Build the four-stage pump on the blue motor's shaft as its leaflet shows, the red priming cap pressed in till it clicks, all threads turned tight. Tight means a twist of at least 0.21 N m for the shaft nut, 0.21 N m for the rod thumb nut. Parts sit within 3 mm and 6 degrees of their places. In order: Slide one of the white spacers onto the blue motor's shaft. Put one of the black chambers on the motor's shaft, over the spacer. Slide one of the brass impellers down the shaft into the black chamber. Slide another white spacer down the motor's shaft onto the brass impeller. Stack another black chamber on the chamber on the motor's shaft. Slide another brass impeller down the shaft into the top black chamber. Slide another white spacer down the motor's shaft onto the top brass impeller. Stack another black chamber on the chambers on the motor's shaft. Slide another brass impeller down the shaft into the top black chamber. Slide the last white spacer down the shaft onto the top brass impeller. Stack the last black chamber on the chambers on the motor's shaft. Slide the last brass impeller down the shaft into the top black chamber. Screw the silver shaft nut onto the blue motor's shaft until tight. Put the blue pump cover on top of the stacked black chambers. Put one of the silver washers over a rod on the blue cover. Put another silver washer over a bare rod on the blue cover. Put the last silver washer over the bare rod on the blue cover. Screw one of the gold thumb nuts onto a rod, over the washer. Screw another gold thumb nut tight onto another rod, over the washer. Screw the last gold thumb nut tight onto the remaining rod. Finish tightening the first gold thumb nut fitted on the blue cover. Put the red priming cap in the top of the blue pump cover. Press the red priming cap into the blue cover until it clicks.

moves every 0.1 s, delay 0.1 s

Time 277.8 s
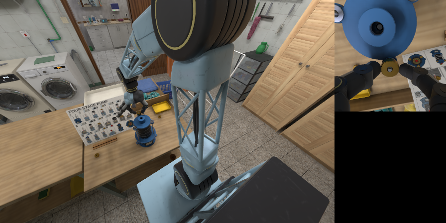C547 R451639381500600500403500475027t500474676i530625657m500524678r470625657e513506307

R499500500500480500500t500504498i500496503m500492497r500497502
R500500500501514500500t500508497i500493506m500487495r500493506
R500500500501538500500t500509497i500493506m500486495r500493506
R500500500500546500500t500509497i500492506r500492506
R500499500500547500500i500492506r500492506
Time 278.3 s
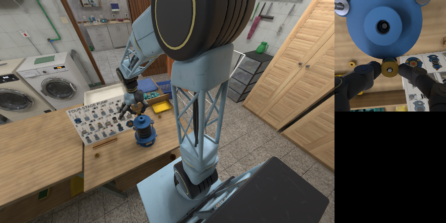C547 R451639381500600500402500479024t500474675i530618662m500522677r470619662e514506307

R500499500500546500500t500509497i500492506r500492506
R500499500500545500500i500492505r500492505
R500499500500545500500i500492505r500492505
R500499500500546500500i500492505r500492505
R500499500500546500500i500492505r500492505
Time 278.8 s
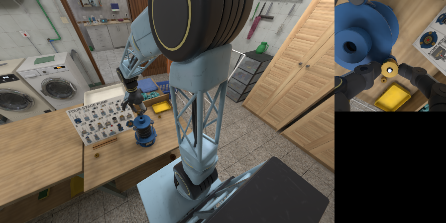C547 R451639381500600500417500556024t500474675i530606671m500522677r470606670e512506307

R500500500500545500500
R500500500500545499500
R500499499501545499500
R500500499501546500500
R500499499501545500500
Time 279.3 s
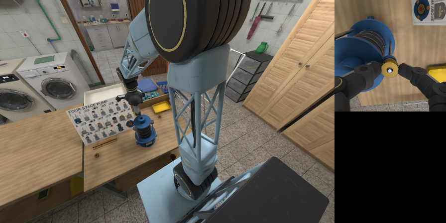C547 R451639381500600500482500598024t500475675i530599675m500522677r470600675e511506306

R500500499500545500500
R500500499500544500500
R500499498500544500500
R500499499500545500500
R500499499500545500500
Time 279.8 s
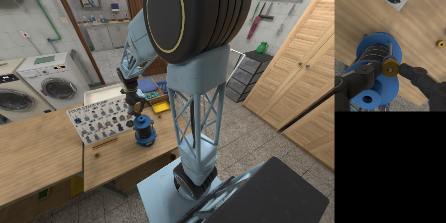C547 R451639380500600500563500578024t500475675i530599675m500523677r470600675e511506305

R500499499501545500500
R499500499500545499500t500506498m500489497
R499500499500546499500t500502499m500496499
R499500499500546500500t500499500m500501500
R500499499501535500500
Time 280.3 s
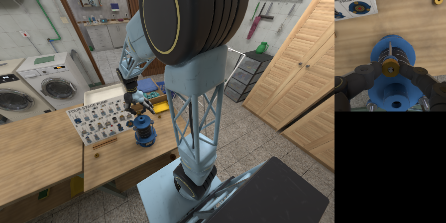C547 R451640380500600500600500510026t500475675i530599675m500524678r470600675e509506304

R500499500500517500500t500499500
R500500501500504500500t500499500m500500499
Rt500497500m500501499
hold
R500500500500496500500m500501500
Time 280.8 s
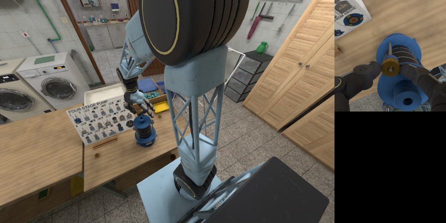C547 R451639380500600500600500494030t500473675i530599675m500526677r470600675e509506304

R500500500500481500500
R501500500500465500500
R501500500500456500500i500507496r500507496
R501500500499455500500t500499500i500514491m500501500r500514491
R501499500499455500500i500519487m500501501r500519487
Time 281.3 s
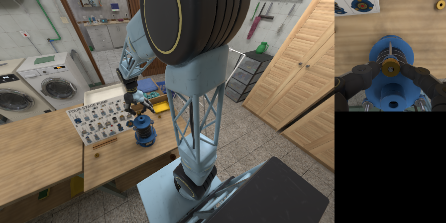C547 R451639380500600500591500541032t500471675i530602673m500526677r470603673e510506304

R500499500500455500500i500517488r500517488
R500498500500455501500i500512491m500501501r500512491
R500498500500456501500i500507494r500507494
R500498501499456500500t500499501
R500499501499455500500i500502498
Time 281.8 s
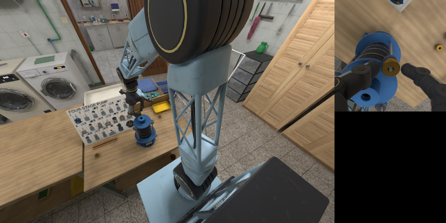C547 R451639380500600500536500593034t500471675i530622659m500528678r470623659e511506305

R500499501500455500500i500504496r500504497
R500499501500456500500
R500498500500456500500r500503497
R500499501499455500500i500503497
R501500500499455500500t500499500
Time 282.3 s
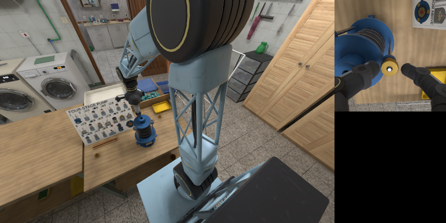C547 R451638381500600500460500591034t500471676i530622660m500528678r470625657e512506305

R502501500500455500500t500498500
R500501500500455501500
R500501500500456500500i500503497
R500502500500456500500
R500502500500456500500t500503500i500504496m500497500
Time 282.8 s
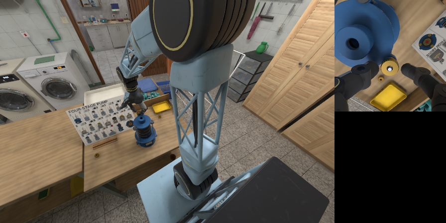C547 R451639381500600500407500536035t500469676i530620661m500528678r470625657e513506306

R500502500499455500500t500505500m500494500
R500501500499455500500t500505500
R499501500500455500500t500505500m500494500
R500500499500456500500t500501499m500498499
R500500499500464500500t500505498i500503497m500493497r500497502
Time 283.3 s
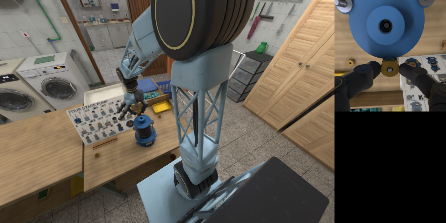C547 R451639381500600500412500453027t500473676i530620661m500523679r470625657e514506308

R500500500500494500500t500508497i500499500m500487495r500493506
R500500501500525500500t500510497i500495504m500485495r500493506
R500500501500542500500i500494504r500492506
R500500500500545500500i500495503r500492506
R500499500501545500500i500497502r500492506
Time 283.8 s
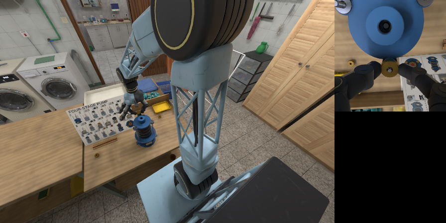C547 R451640381500600500403500475024t500474675i530610669m500522678r470616664e513506308

R500500500501545500500r500492505
R500500500500545500500i500502498r500492505
R501500500500545500500r500492505
R500500500500545500500i500503498r500492505
R500500500500545500500r500492504
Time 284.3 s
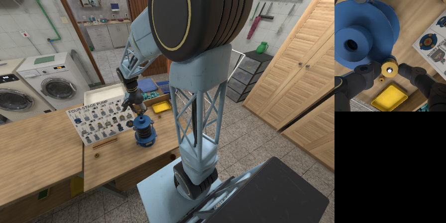C547 R451640381500600500414500551024t500474675i530603673m500522678r470604672e512506307

R500500500500545500500
R500499500500544500500r500495502
R500499499501544500500
R500500499501545500500
R500500499501545500500
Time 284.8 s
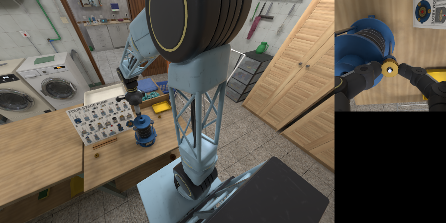C547 R451639381500600500475500597024t500475675i530605672m500522678r470596675e512506306

R500500499500545500500
R500500499500545500500
R500500499500545500500
R500500498500545500500
R500500498500545500500
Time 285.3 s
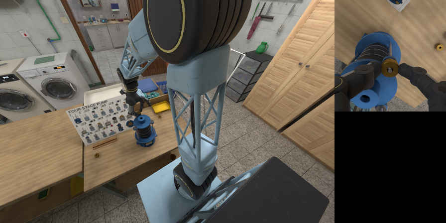C547 R451640381500600500551500586024t500475675i530605672m500522678r470596676e511506305

R500500499500545499500
R499500499500544499500m500486495r500499501
R499500499500544500500t500504499i500501499m500493498r500499500
R500500499500544500500t500499500i500501500m500499500r500500499
R500500499500541500500i500501500m500501500r500501500
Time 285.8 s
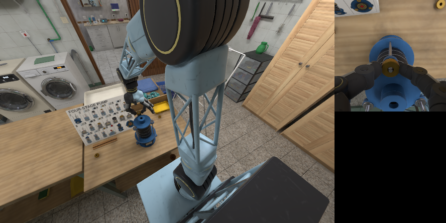C547 R451640380500600500598500517025t500475676i530603673m500523678r470595676e509506304

R499500499500526500500t500499500
Rt500499500
Rt500498500i500501499m500501500r500501499
Rt500496500i500502499m500503500
R500500501500500500500t500497500m500503499
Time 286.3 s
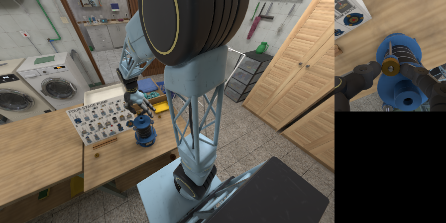C547 R451640380500600500600500495030t500473676i530604673m500526679r470597676e509506304

hold
R501500500500489500500i500511492r500513493
R501500499500472500500i500510493r500520488
R501500500500459500500i500515488r500519488
R500500500500455500500i500513490r500514490
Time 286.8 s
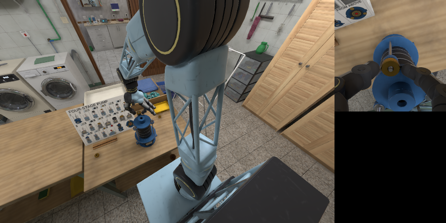C547 R451640380500600500598500518035t500470676i530610669m500528678r470612667e510506304

R500500500500454500500t500499500i500509493r500509493
R501499500500455500500r500506495
R501499500499455500500i500505496r500504497
R500499501499455500500i500505496
R499499501499455500500i500505496
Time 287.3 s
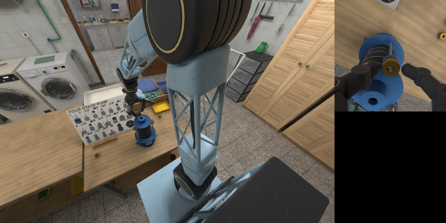C547 R451639380500600500556500583035t500470676i530619662m500528678r470624657e511506305

R500498501500455501500i500504496
R500498500500455501500i500503497
R501498500500455500500
R500499501500455500500
R500499501499455500500
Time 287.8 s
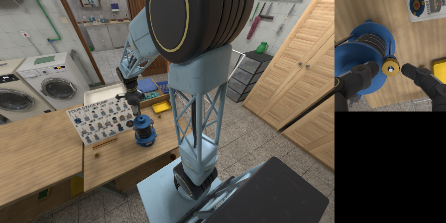C547 R451638381500600500480500598035t500470676i530624657m500528678r470625657e512506305

R501499500499455500500
R501500500500455500500
R500501500500455500500
R500501500500455500500
R500502500500455500500t500503500m500498500
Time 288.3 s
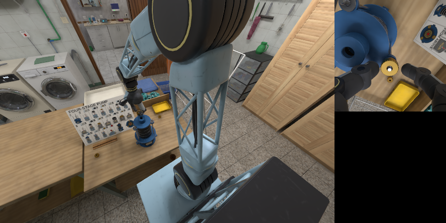C547 R451638381500600500416500555035t500470676i530624657m500528678r470625657e512506306

R501502500500455500500t500504500m500496500
R500502500499455500500t500504500
R500501500499455500500t500504500m500496500
R500501500499455500500t500501500m500496500
R500501500500465501500t500499500m500496500
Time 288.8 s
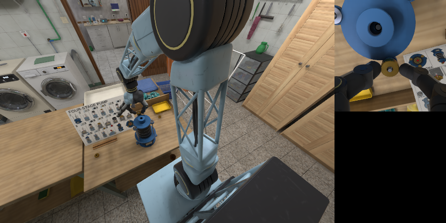C547 R451639381500600500404500471027t500474676i530624657m500524678r470625657e513506308

R500501500500497500500t500502499m500498499
R500500500500528500500t500506498i500496504m500492497r500497502
R500500500500543500500t500510497i500493506m500487495r500493506
R500500500501546500500t500510497i500493506m500487496r500493506
R500500500501546500500i500492506r500492506
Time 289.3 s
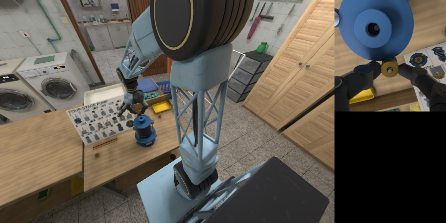C547 R451640381500600500400500498024t500474675i530620661m500522677r470620661e513506308

R500500500500545500500i500492506r500492506
R500500500500545500500i500492506r500492506
R500500500500545500500i500492505r500492505
R500499500500545500500i500492505r500492505
R500500500500545500500i500493504r500493505
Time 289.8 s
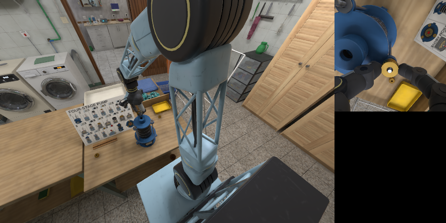C547 R451640381500600500434500576024t500475675i530607670m500522677r470607670e512506307

R500500500500546499500i500492504r500492504
R500500499500546499500r500495503
R500501499501545500500i500494503r500500499
R500500499501545500500i500494503r500498501
R500500499501545500500
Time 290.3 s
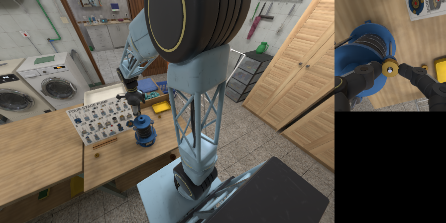C547 R451640381500600500508500600024t500475675i530598675m500522677r470602673e511506306

R499500499500545500500
R500500499501545500500
R500500499500546500500
R500500499500546500500
R499500499500545500500
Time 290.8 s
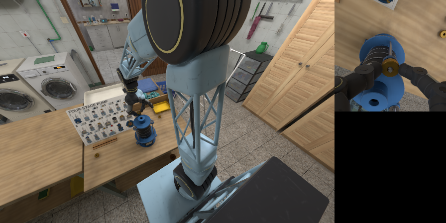C547 R451640381500600500572500570024t500475675i530595676m500523678r470598675e510506305

R499500499500545499500t500504499m500493498
R499500499500545499500t500501500m500499500
R500500499500544500500t500499500m500501500
R500500499501531500500t500499500
R500500500501514500500t500498500
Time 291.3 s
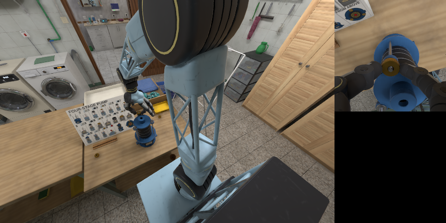C547 R451640380500600500600500500027t500474675i530595676m500525678r470598675e509506304

R500500501500503500500m500500499
Rt500497500m500502500
hold
R500497500m500502500
R500488500t500495500i500512494m500505500r500511494
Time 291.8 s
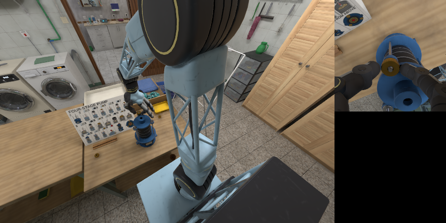C547 R451640380500600500600500494031t500471676i530595676m500526678r470598675e509506304

R499479499500499500500i500519490r500516490
R497474498500497500500i500519489m500504500r500519487
R489477494500494500500i500513491r500516488
R475484485500489500500i500506495r500511491
R462493477500485500500t500499500i500506495r500507494
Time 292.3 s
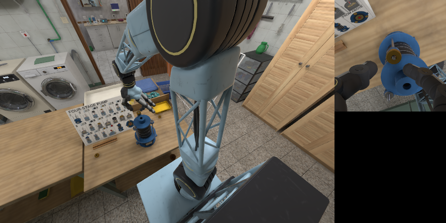C547 R448630379500600500600500500041t500467676i530614666m500531678r470620661e513505300

R454500472500483500500
R453506471500482500500i500506495
R453510471500481500500
R453513471499481500500i500505496
R453517471499481500500i500505496
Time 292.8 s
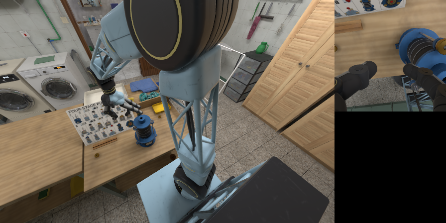C547 R426631365501600501595499530042t500466676i530617663m500531678r470624657e506506301

R454520472500483501500i500505496
R455522472500488501500i500505495
R457524473500493501500
R457527474
R459530475i500505496
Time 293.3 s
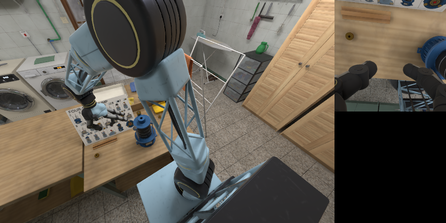C547 R403642350501600500586499551042t500466676i530621661m500531678r470624657e491511305

R460532476
R463535477
R465538478i500501499
R468541479
R471545482
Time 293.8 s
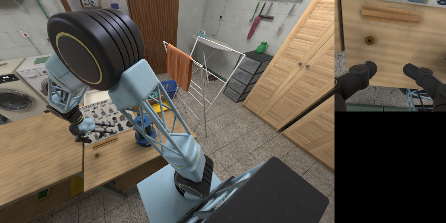C547 R384659339501600500586499551042t500466676i530625657m500531678r470624657e472519308

R475548484
R479551488
R484550491
R490547494
R495539497
